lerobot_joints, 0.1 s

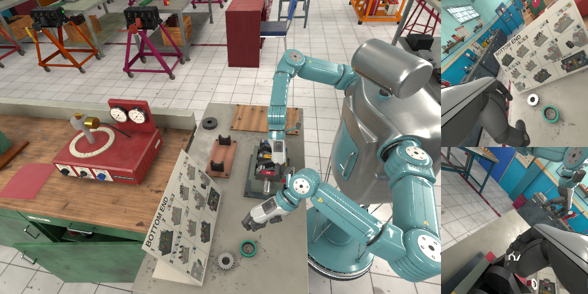R joints 118 6 -109 92 117 -37 -12, 427 117 150, 0 0 -100, 6 100 0, 11, tips 16 33 124, 24 57 126, 6 59 125. L joints 104 74 -81 114 66 -82 58, 508 384 202, 0 0 -100, -95 -31 0, 31, tips 16 -15 108, 16 -79 109, 6 -44 74. Torso joints 286. Base. Camera 561 781 938, 9 -71 -70, -100 -6 -7
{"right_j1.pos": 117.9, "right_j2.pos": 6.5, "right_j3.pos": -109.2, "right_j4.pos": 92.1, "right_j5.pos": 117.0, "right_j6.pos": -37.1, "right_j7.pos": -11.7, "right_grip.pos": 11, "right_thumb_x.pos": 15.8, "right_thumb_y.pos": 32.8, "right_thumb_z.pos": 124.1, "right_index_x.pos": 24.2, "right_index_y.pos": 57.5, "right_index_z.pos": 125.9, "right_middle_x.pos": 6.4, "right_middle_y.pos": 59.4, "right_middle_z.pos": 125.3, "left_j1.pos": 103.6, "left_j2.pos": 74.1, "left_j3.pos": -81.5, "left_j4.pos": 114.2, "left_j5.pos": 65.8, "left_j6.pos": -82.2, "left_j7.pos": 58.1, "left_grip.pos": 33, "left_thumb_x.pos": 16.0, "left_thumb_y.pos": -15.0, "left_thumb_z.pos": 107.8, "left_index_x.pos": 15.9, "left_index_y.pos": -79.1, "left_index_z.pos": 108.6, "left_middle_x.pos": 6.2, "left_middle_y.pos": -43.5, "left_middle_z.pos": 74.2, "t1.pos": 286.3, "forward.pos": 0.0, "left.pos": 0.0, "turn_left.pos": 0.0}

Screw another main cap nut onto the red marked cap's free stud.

{"right_j1.pos": 117.8, "right_j2.pos": 6.2, "right_j3.pos": -109.1, "right_j4.pos": 91.7, "right_j5.pos": 117.1, "right_j6.pos": -37.3, "right_j7.pos": -11.8, "right_grip.pos": 0, "right_thumb_x.pos": 15.8, "right_thumb_y.pos": 33.9, "right_thumb_z.pos": 124.1, "right_index_x.pos": 24.2, "right_index_y.pos": 57.4, "right_index_z.pos": 126.8, "right_middle_x.pos": 6.4, "right_middle_y.pos": 58.4, "right_middle_z.pos": 125.3, "left_j1.pos": 103.6, "left_j2.pos": 74.1, "left_j3.pos": -81.5, "left_j4.pos": 114.2, "left_j5.pos": 65.8, "left_j6.pos": -82.1, "left_j7.pos": 58.1, "left_grip.pos": 32, "left_thumb_x.pos": 16.0, "left_thumb_y.pos": -14.9, "left_thumb_z.pos": 107.9, "left_index_x.pos": 15.6, "left_index_y.pos": -78.6, "left_index_z.pos": 108.8, "left_middle_x.pos": 6.2, "left_middle_y.pos": -43.5, "left_middle_z.pos": 74.1, "t1.pos": 286.3, "forward.pos": 0.2, "left.pos": 0.1, "turn_left.pos": 0.0}
